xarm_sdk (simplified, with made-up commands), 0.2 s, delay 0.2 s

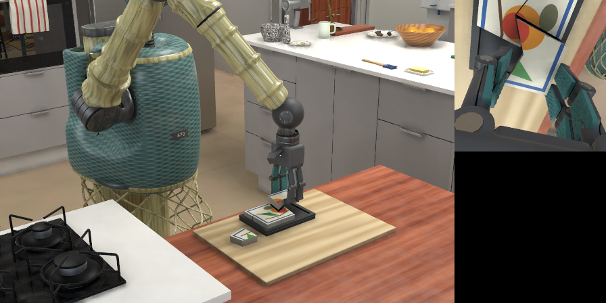R 669 15 71, -1 0 -100, -99 10 1, 56. Camera 1804 -1165 818, -71 61 -36, 66 75 -3
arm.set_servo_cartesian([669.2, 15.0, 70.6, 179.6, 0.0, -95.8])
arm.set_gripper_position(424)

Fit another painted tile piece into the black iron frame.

arm.set_servo_cartesian([669.9, 14.8, 69.4, 180.1, 0.0, -96.2])
arm.set_gripper_position(350)
